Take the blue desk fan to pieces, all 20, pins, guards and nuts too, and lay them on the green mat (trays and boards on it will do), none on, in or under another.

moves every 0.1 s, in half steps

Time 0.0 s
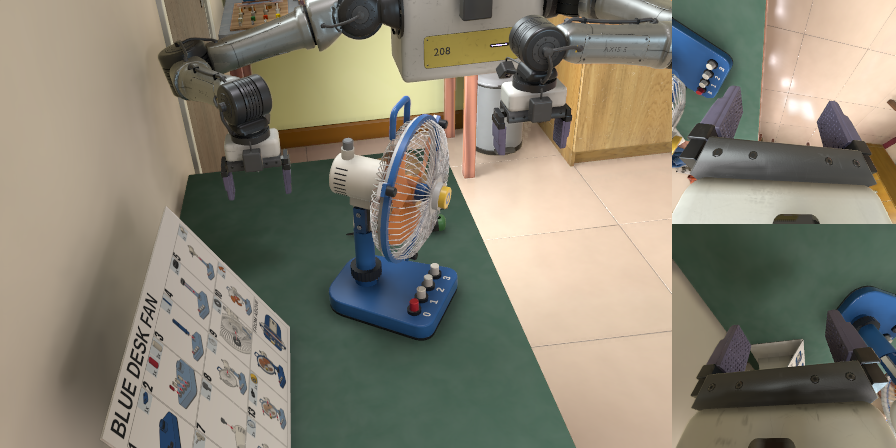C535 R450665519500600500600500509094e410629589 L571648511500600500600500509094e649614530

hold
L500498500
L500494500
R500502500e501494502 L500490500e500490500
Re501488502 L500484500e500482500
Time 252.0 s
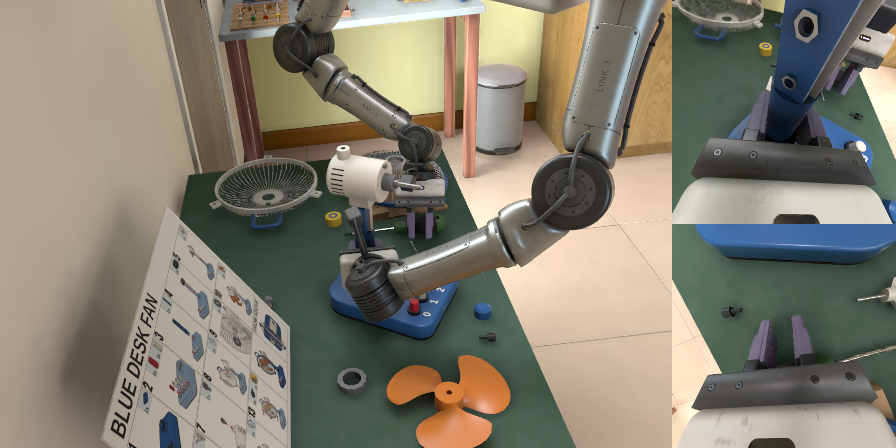C535 R524701523493584446401501514022e472624594 L497685496493526596600500508034e569630445

hold
hold
R499500498
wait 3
R499474503494502501538
R496448500486504504500
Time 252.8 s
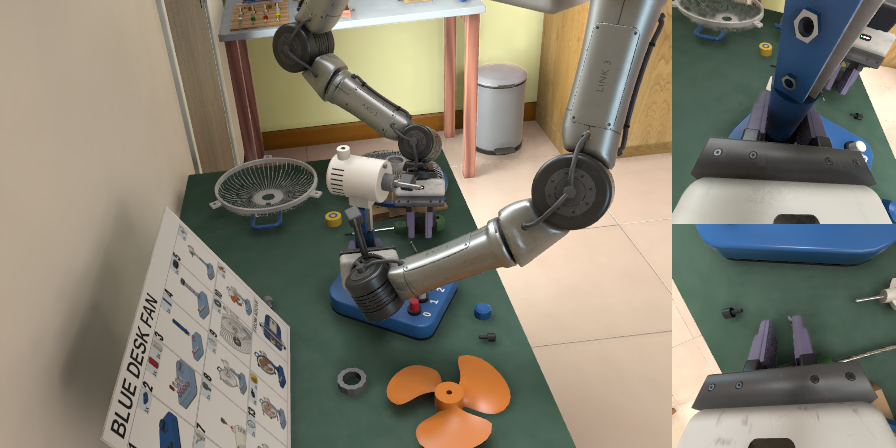C535 R524699523493583445401501514022e471623595 L497685495493526596600500508034e569630445

R481436479468510509500
R463436452451516514500
R450428434440518516500e511502519
R444418431438520517500e504502507
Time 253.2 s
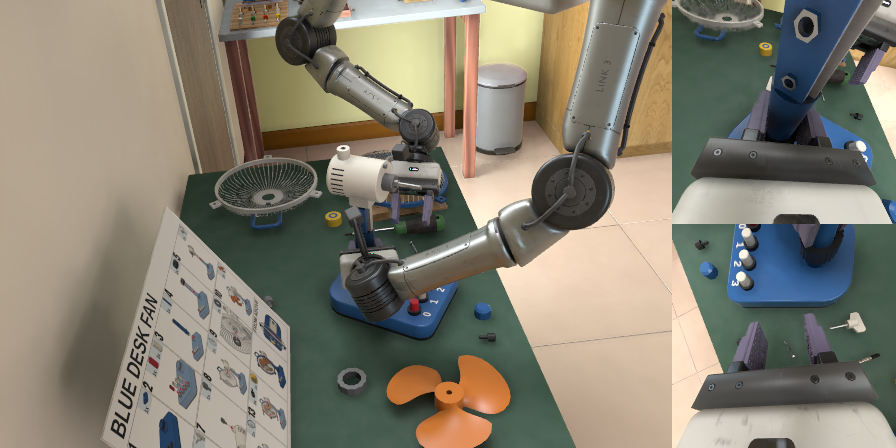C535 R517686515480562424403498524052e472622601 L497685495493526596600500508034e569630444

R440408435441520518500
R445404449441520518500
R452412465444518518500
R461428476448516518500
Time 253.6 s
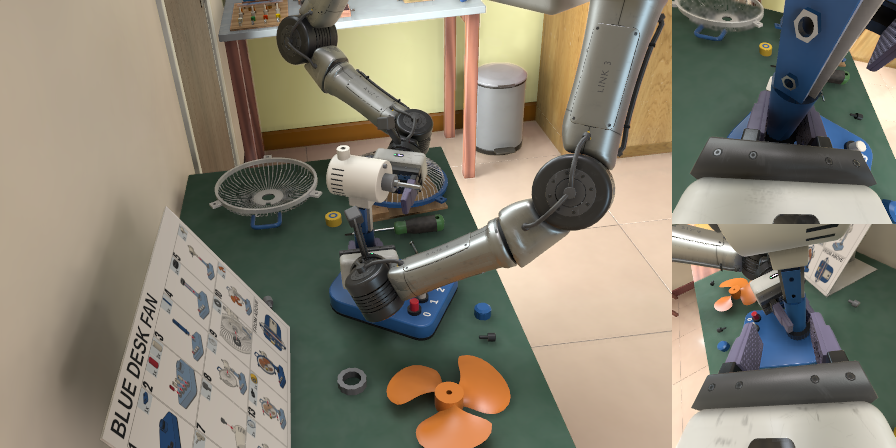C535 R506667505463523410407499538060e473623602 L497685495493526596600500508034e569630444

R474454483460514514500
R486476487471510510500
R494492494
R496496498495502503500
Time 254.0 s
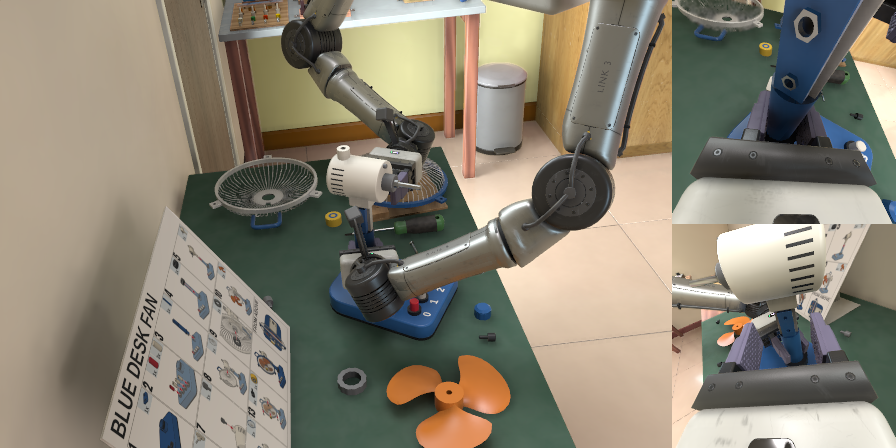C535 R502660502456501410410501544060e475625600 L497685495493526596600500508034e569630444

hold
hold
hold
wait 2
R491502480e492500482
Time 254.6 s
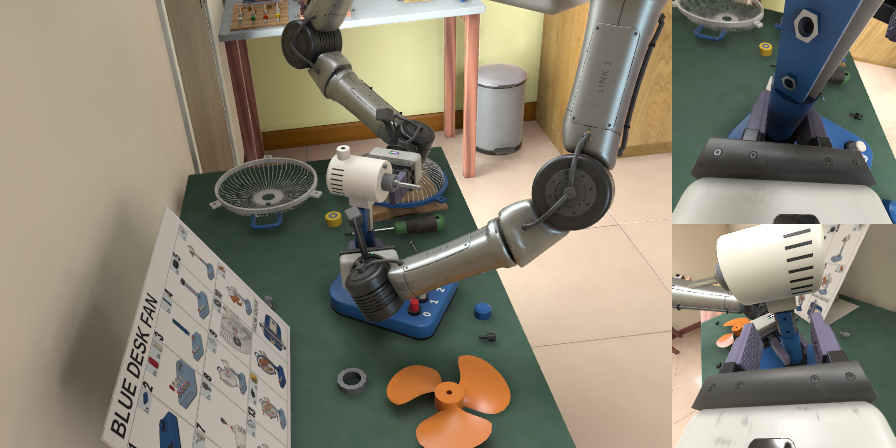C535 R502660502456500410410500544060e475625600 L497685495493526596600500508034e569630444

R481504458500498500500
R473502444
R474502446500500500460
R480500456500500500460
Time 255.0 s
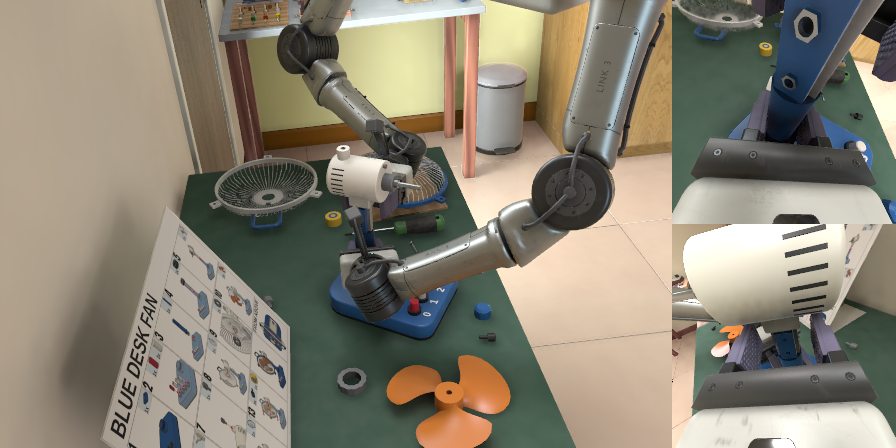C535 R497661491456500410410500544060e474625593 L497685495493526596600500508034e569630444

R485500470500500500460
R491500484
R497500495502500499460
R500500500502500499460
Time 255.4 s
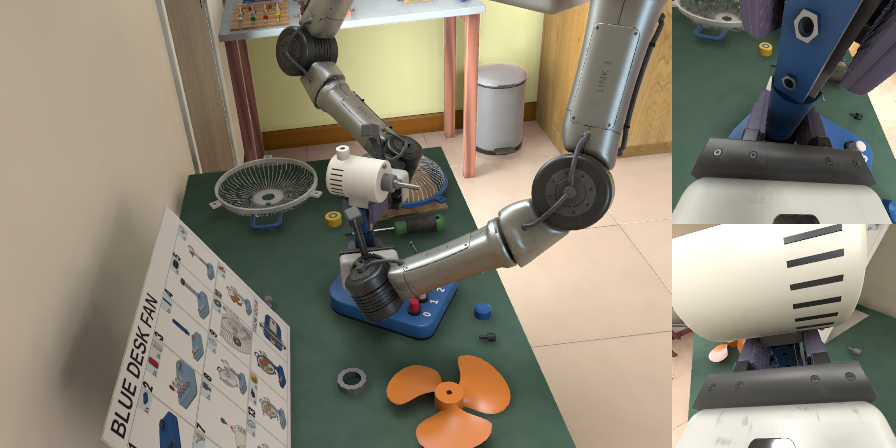C535 R495661488456501410410500544038e473626590 L497685495493526596600500508034e569630444

R500500500500500500490
R501500502500500500490
R500500500500500500490
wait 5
R500490500
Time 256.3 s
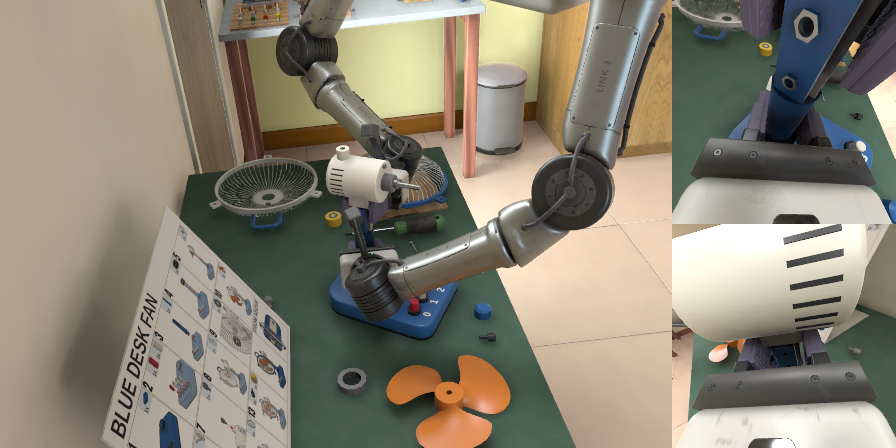C535 R495661488456500410410500544038e473626590 L497685495493526596600500508034e569630444

R500478500
R500466500
R500460500e486488504
R498454501
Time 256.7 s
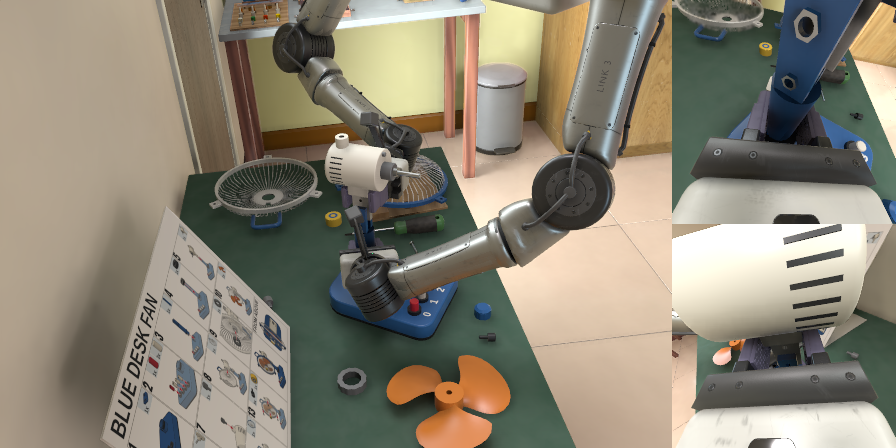C535 R495654488456501410410500544038e471624591 L497685496493526596600500507034e569630444

R498450501
R492448502
R481450504501502497500 L499500498500500500525
R460480507512514484500
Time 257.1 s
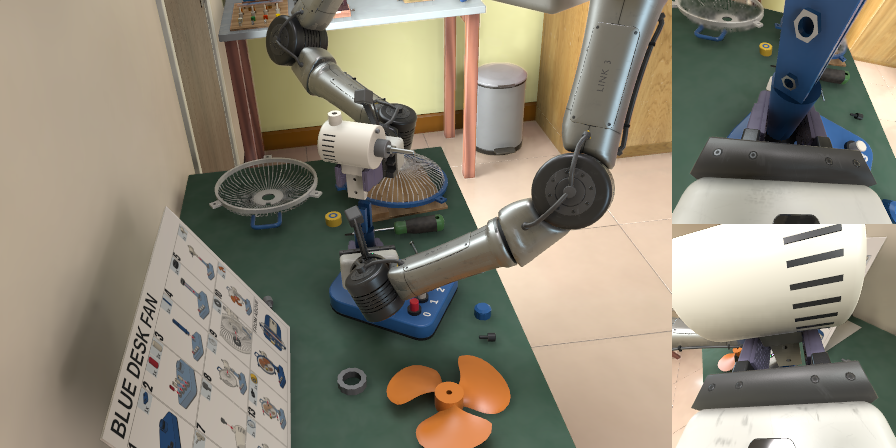C535 R493645489456502410410501544038e468621594 L497685495493526596600500508034e569630445

R445516509523526471500
R436540514527532463500e497498502
R432548518526536462500e495498499
R425556522524538461500e497498499 L500500500
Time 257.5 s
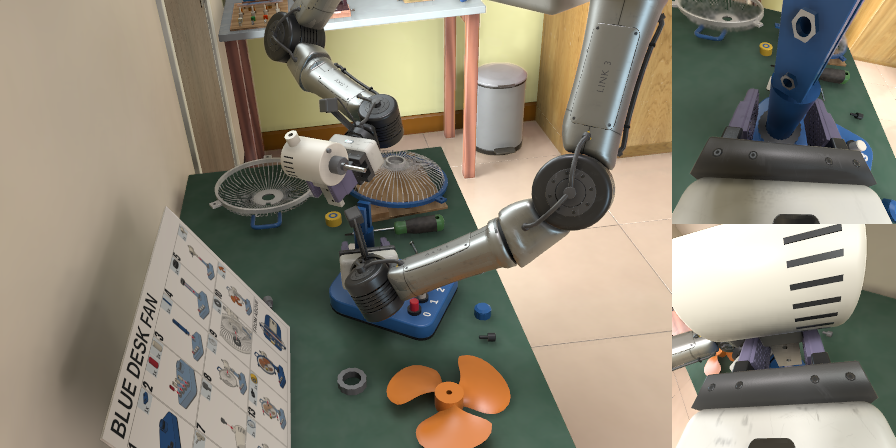C535 R479653492440533427426513566038e467620595 L497685495493526596600500507059e569630444

R424560525519540461500e500498500 L501498495
R425566529517542461500e499498498 L504492470
R424568532516544459500 L502484443
R426570531514544460500 L503482436
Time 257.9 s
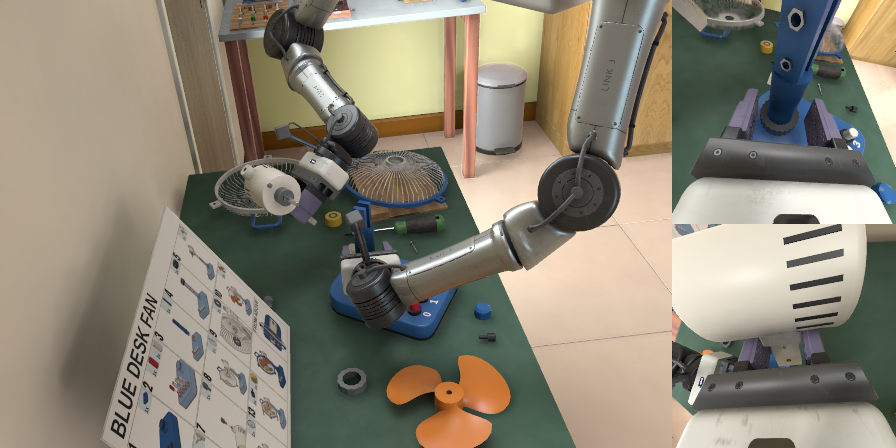C535 R463668498436561452456522587038e466620595 L497683488493526596600500508059e570629441

R426570531512544461500 L502486448
R430570535512544461500 L503492473
R431568537512544461500 L501498490
R431566537515542462500
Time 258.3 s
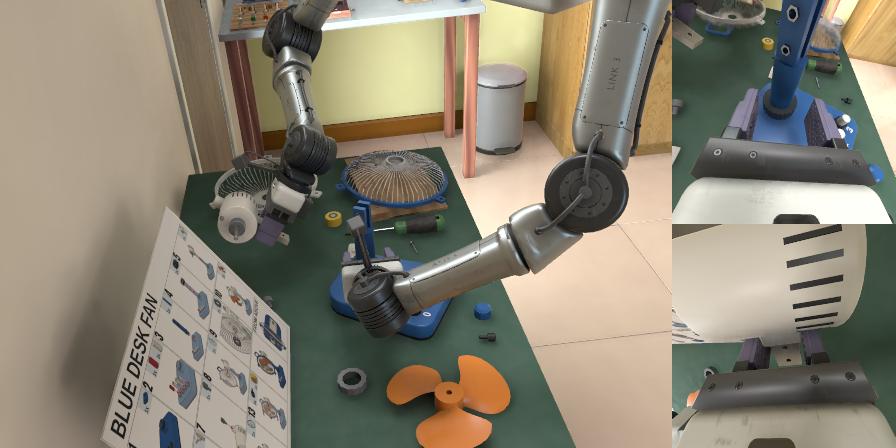C535 R448683505447582478493522597038e466620593 L498682483493526596600500508059e571627438

R432566539515542462500
R436562537518542462500
R441558534519538461500
R450552529517530469500
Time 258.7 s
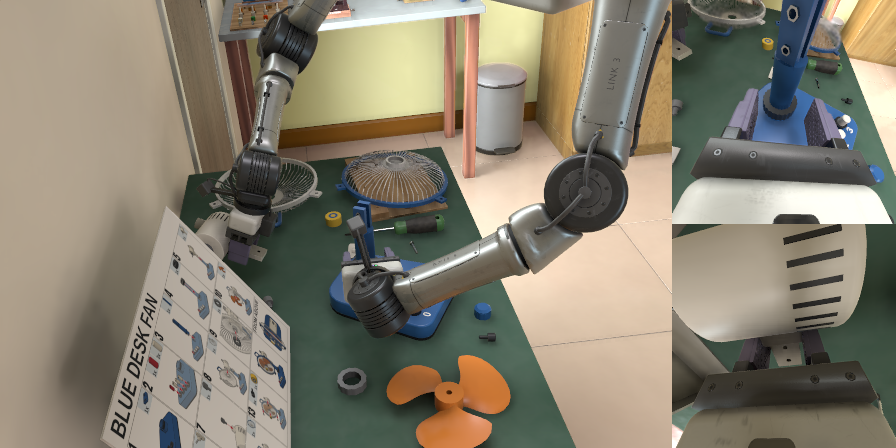C535 R437696512468595499523509597038e464620587 L498682483493526596600500507059e571627438

R458546524513522479500
R477540516508510491500
R491536505503504498515
R500522500
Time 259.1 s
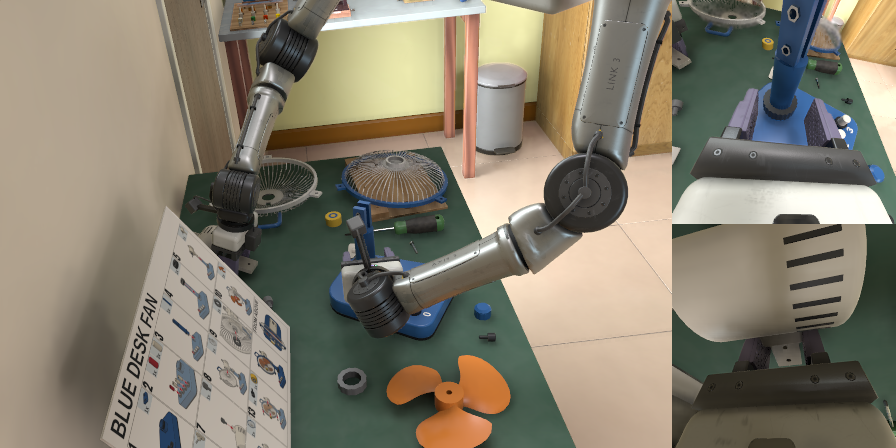C535 R431706516480598508533500594039e464620579 L498682483493526596600500507059e571627438

hold
hold
hold
hold
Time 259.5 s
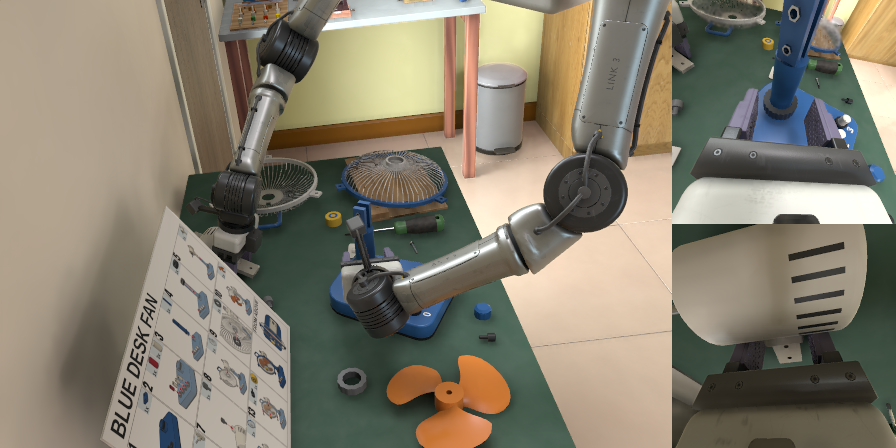C535 R431706515478597508533500594053e464621579 L498682483493526596600500507059e571627438

hold
hold
R502466499 L501492497488502519487
R510432501500498500519 L502482492472504539500
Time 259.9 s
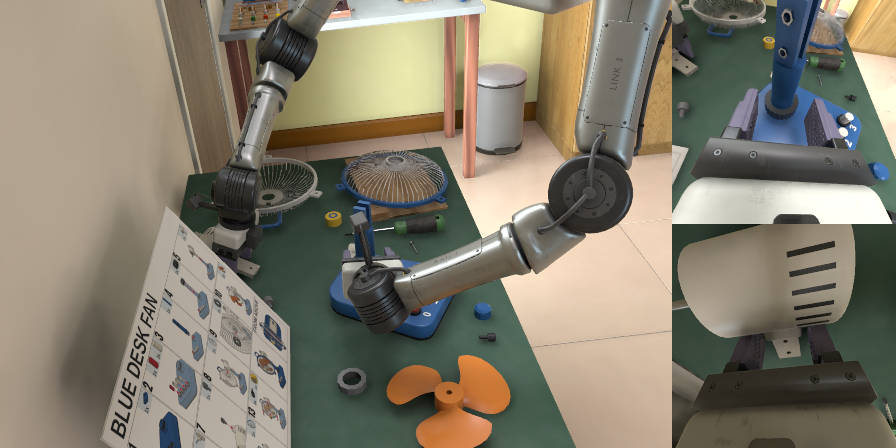C535 R432702515478597508533500594053e464620580 L498681482491531595599509506059e572627437

R533422521499498503500 L509462483457504550500
R557434539497494506500 L518442478449502552500
R562452540488482523500 L527432482445502545500
R553464527477470541500 L526430490444502535500
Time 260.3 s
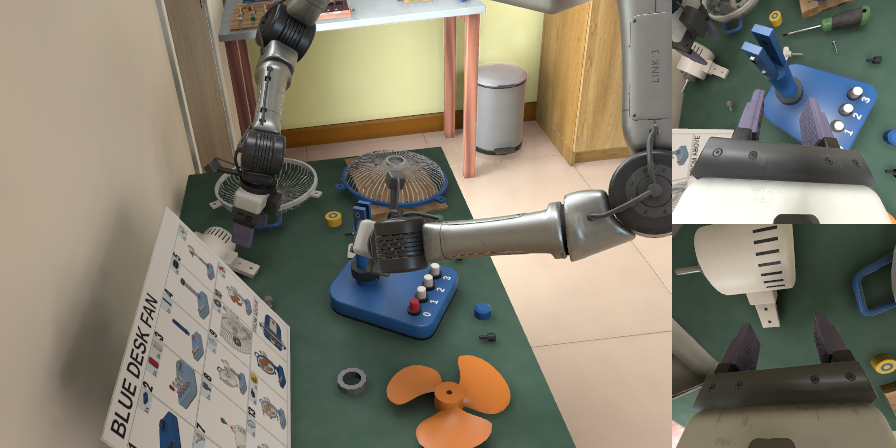C535 R440690521470596503527506596068e463617596 L501671479479555581592540496046e586621424

R550466519473466550500 L516430504441500522500e525460451
R560462516473466553500 L508436518441500511500e496474472
R579458512475470553500 L496444533443502501500e456492495
R592456507476472555500 L483452539445502492500
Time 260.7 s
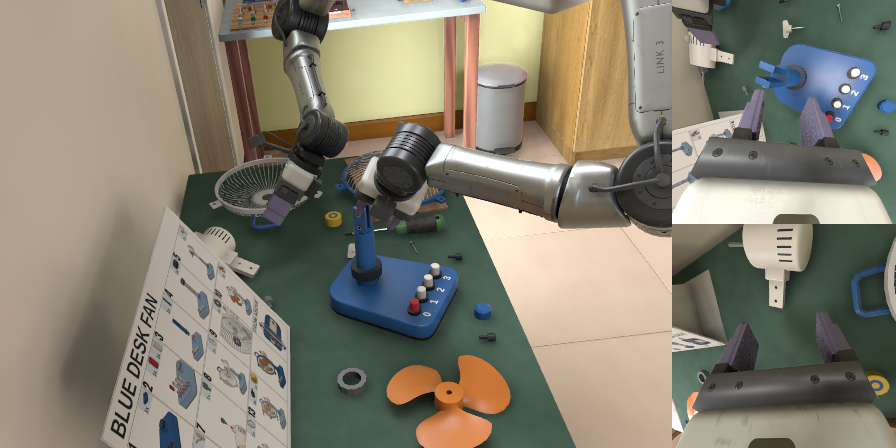C535 R455681525438574473494530595072e469616611 L503656483474584548587541475046e586615417

R604460496479478551500 L474460543445502485500
R612466486481484548500 L472466544447504480500
R617474474487490542500 L476480535450506473500
R617482467491494537500 L482494524455508470500
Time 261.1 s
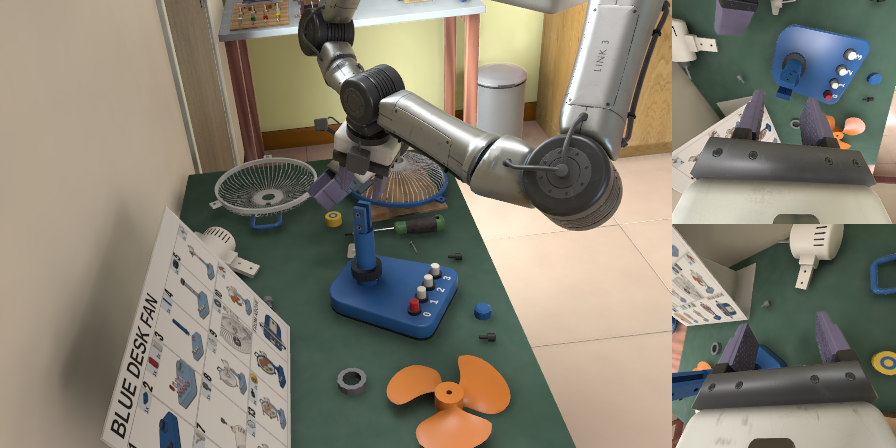C535 R478674521421547459474534590072e483624612 L498651491489598514591515461046e562615425

R615490459495498531500 L491506512465506476500
R611498452499504526500e581554433 L498510504478504482500
R607504445504508523500e585550419 L502510499490502490500
R605510438507510521500e592544410 L501504497496502498500
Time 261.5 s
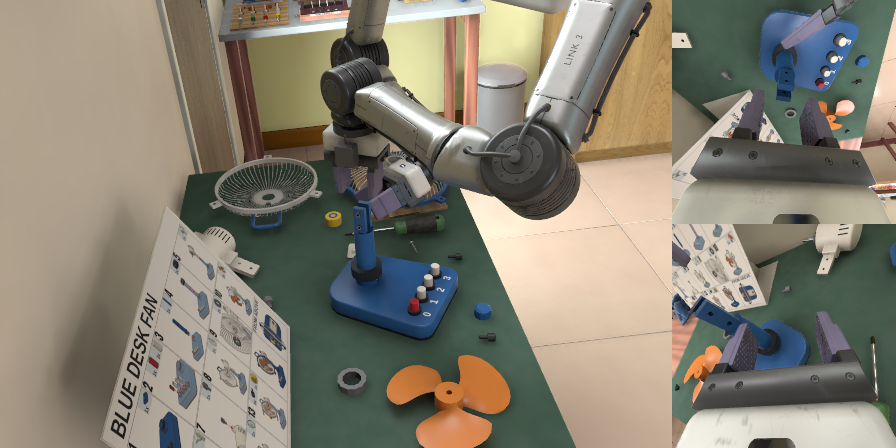C535 R501674511413531462471528591072e500635599 L497652492500600500591500458046e551613431

R600516438510512517500e598536405
R595520436515516514500e606526400
R583522436523522512500e628514406
R571522443528526509500e640500415
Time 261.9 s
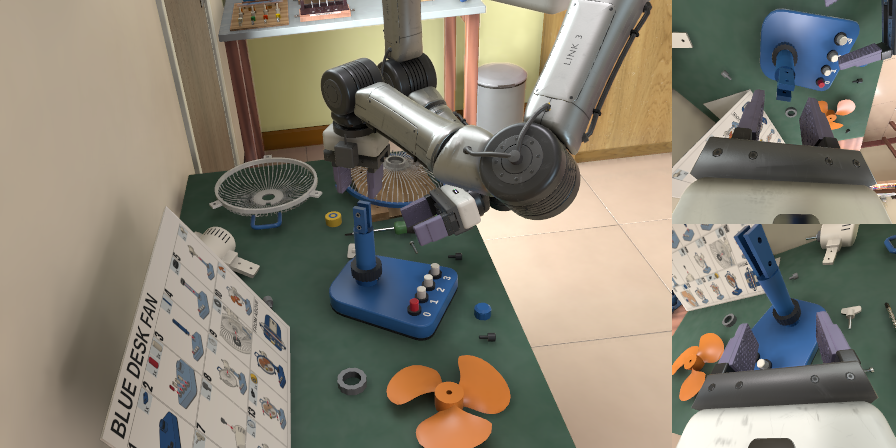C535 R519678498406525478481513597072e523641579 L497652492500600500590500457046e551613431

R546518464528522505500e614490437
R517512486522518501500e570488462
R498506497513510499500e532494484
R497502499
